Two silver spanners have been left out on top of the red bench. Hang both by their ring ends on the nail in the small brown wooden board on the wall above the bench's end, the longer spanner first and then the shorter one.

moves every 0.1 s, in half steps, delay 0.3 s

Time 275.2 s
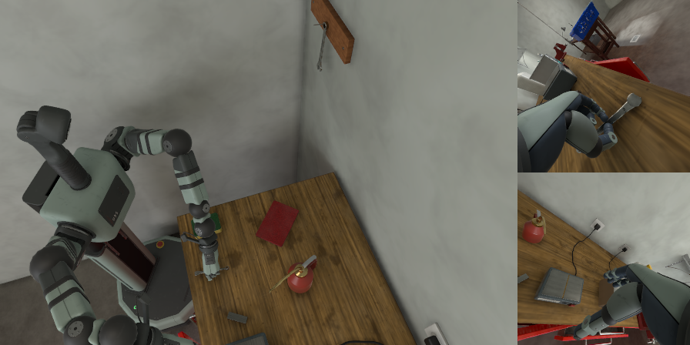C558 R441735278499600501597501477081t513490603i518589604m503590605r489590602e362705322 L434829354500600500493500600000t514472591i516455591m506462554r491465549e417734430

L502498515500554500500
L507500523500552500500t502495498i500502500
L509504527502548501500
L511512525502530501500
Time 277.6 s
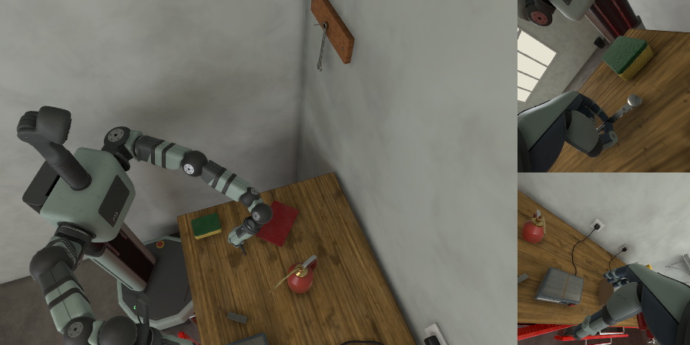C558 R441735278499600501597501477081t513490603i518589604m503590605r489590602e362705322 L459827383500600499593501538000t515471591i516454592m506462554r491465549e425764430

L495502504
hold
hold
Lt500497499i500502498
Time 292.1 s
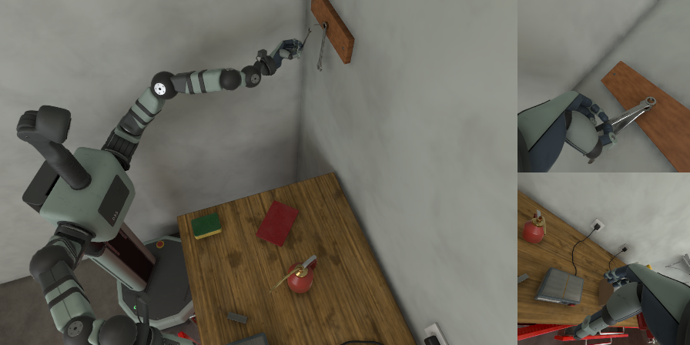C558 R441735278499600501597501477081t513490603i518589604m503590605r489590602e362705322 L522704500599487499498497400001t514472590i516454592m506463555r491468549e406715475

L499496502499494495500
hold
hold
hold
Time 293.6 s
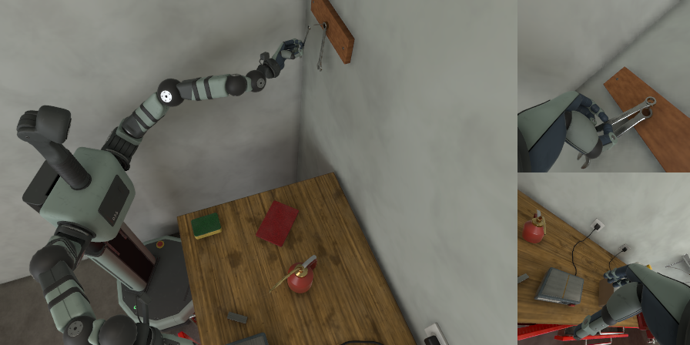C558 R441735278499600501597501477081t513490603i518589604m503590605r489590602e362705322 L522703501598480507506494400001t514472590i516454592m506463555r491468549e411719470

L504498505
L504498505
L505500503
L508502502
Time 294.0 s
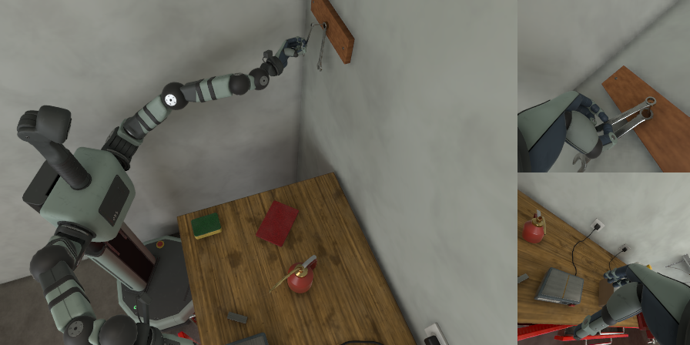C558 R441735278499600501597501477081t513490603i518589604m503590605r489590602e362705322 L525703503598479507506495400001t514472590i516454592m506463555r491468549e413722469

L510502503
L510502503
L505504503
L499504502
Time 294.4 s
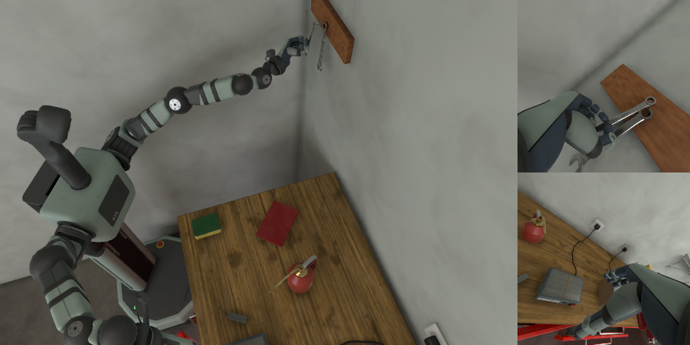C558 R441735278499600501597501477081t513490603i518589604m503590605r489590602e362705322 L527703503598479507506495400001t514472590i516454592m506463555r491468549e416726467

L495502501
hold
hold
hold
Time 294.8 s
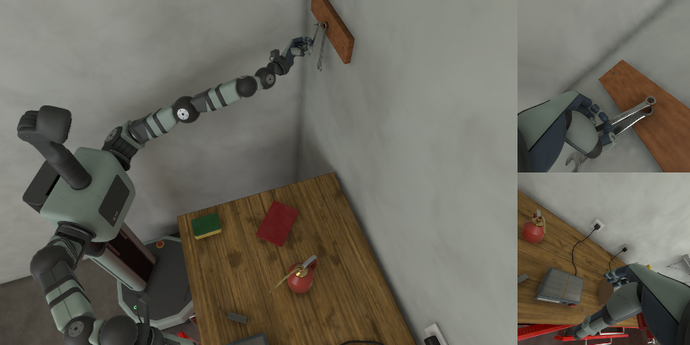C558 R441735278499600501597501477081t513490603i518589604m503590605r489590602e362705322 L530704504598479507506494400001t514472590i516454592m506463555r491468549e421733464

hold
hold
L493504500
L493506500
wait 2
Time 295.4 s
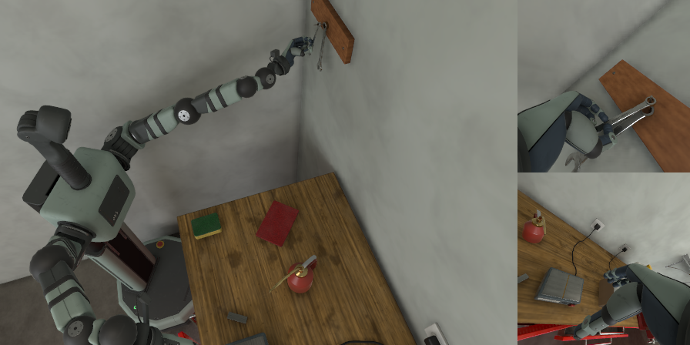C558 R441735278499600501597501477081t513490603i518589604m503590605r489590602e362705322 L530704504598479507506494400001t514472590i516454592m506463555r491468549e421734463

hold
hold
hold
Lt500498499i500502499
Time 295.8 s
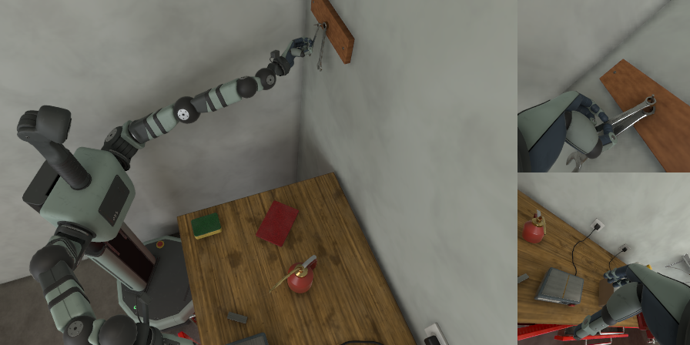C558 R441735278499600501597501477081t513490603i518589604m503590605r489590602e362705322 L530705504598479507506494400001t514472590i516454592m506463555r491468549e421733464

Lt500499500i500501500
Lt500501500i500499500
hold
Lt500502500i500498500
Lt500503500i499495500m500500502r500500502
Lt500506500i499492500m500501504r500499504
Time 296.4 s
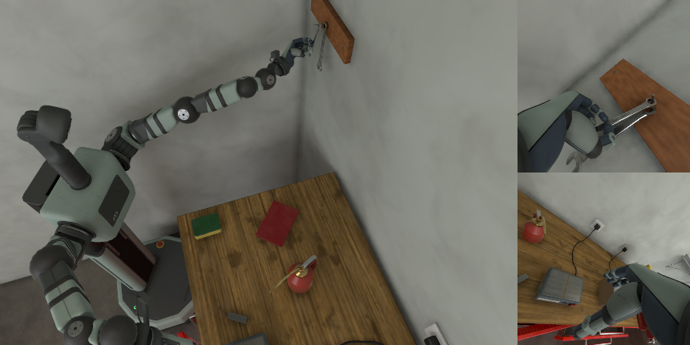C558 R441735278499600501597501477081t513490603i518589604m503590605r489590602e362705322 L530705504598479507506494400001t514473590i516454592m506463555r491468549e421733464

Lt500508501i499490500m500500505
Lt500510501i499489499m499500505r500499504
Lt498511501i498489500r500499503
Lt499508500i499491500m500500502
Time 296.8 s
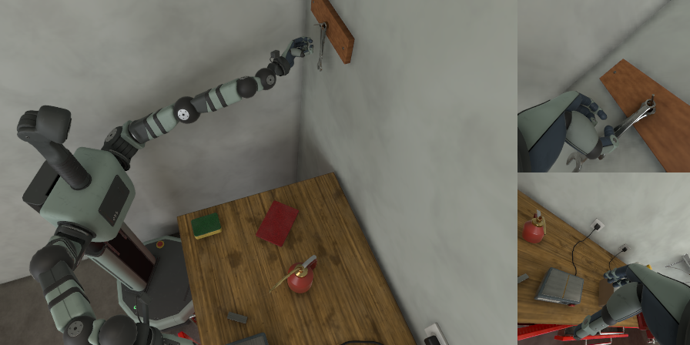C558 R441735278499600501597501477081t513490603i518589604m503590605r489590602e362705322 L530705504598479507506494400008t514477590i515448592m506463558r491468552e421733464

Lt499503499i499495500m500500501
hold
Lt500499500
L491500499
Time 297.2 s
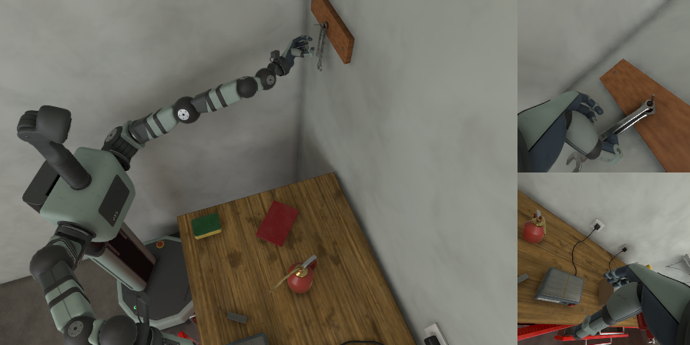C558 R441735278499600501597501477081t513490603i518589604m503590605r489590602e362705322 L530705504598479507506494400026t513488591i513435592m505463562r491467555e421733464

L485500498
L475502499
L463502499
L454504495
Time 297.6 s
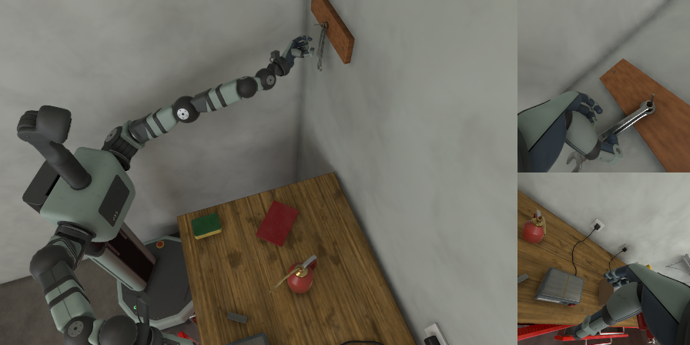C558 R441735278499600501597501477081t513490603i518589604m503590605r489590602e362705322 L530705504598479507506494400026t513487591i513434592m505463562r491466555e421733464

L442506491
L436508487497500501500
L433508487
L436508487
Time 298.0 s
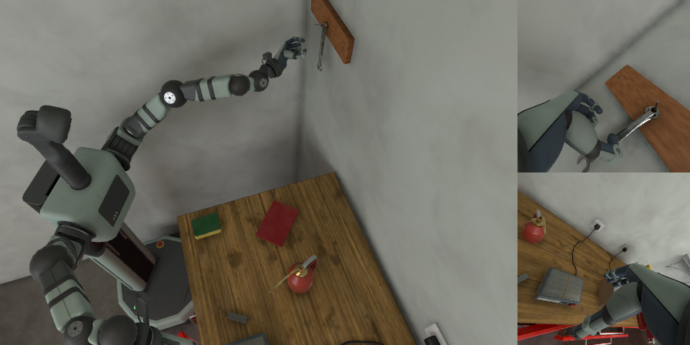C558 R441735278499600501597501477081t513490603i518589604m503590605r489590602e362705322 L523706503597479507506495400026t513487591i513434592m505463562r491466555e412721471

L442506488
L451506492e470480510
L466504494
L477502495
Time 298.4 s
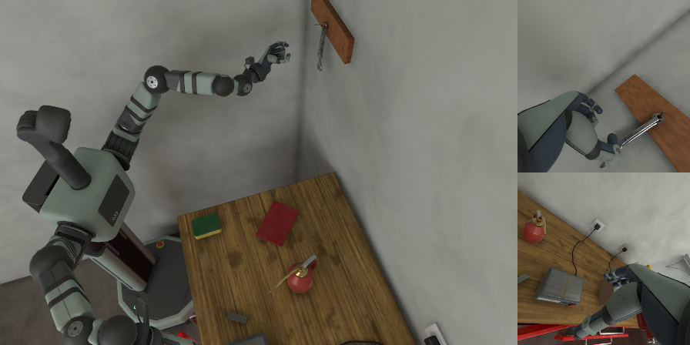C558 R441735278499600501597501477081t513490603i518589604m503590605r489590602e362705322 L509707500597479507506494400026t513487591i513434592m505463562r491466555e400712479

hold
hold
L497498501
hold
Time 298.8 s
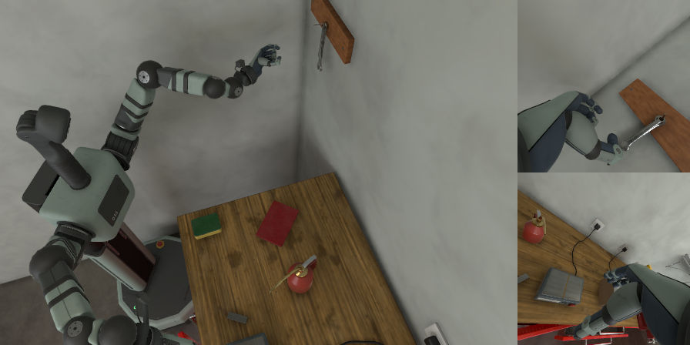C558 R441735278499600501597501477081t513490603i518589604m503590605r489590602e362705322 L503708499597479507506494400026t513487591i513434592m505463562r491466555e395708481

hold
hold
hold
hold
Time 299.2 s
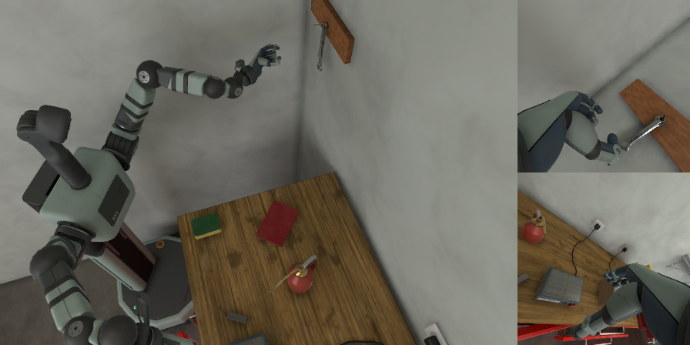C558 R441735278499600501597501477081t513490603i518589604m503590605r489590602e362705322 L503708499598479507506494400026t513487591i513434592m505463562r491466555e395708481

hold
hold
hold
hold
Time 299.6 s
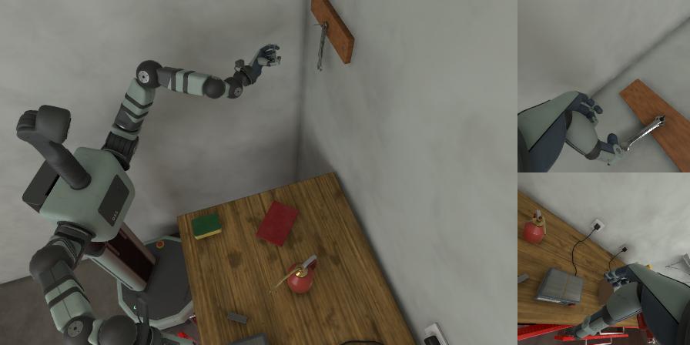C558 R441735278499600501597501477081t513490603i518589604m503590605r489590602e362705322 L503708499598479507506494400026t513487591i513434592m505463562r491466555e395708481

done
